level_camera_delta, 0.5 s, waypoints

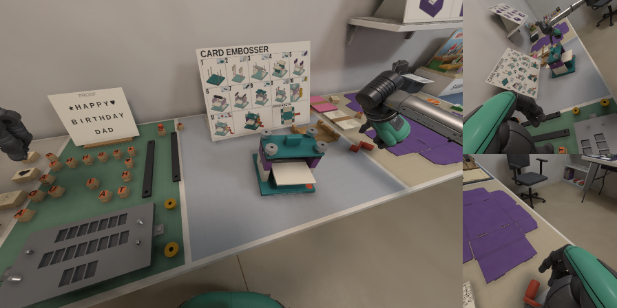R 467 322 390, 23 84 49, 79 14 -59, 37, tips 15 11 125, 15 83 125, 6 43 74, -10 40 66, -21 39 60. L -303 144 130, 12 99 8, -80 15 -58, 33, tips 16 -23 124, 23 -71 126, 6 -70 125, -10 -40 66, -21 -39 60. Base. Head 0 32. Camera 387, 0 72 69, 100 0 0

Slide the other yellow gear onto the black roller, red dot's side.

R506550506500499500500t500500500i500500500m500500500r500500500l500500500 L500500500t500500501i501500500m499500500r500500500l500500500 B500500500 E501500
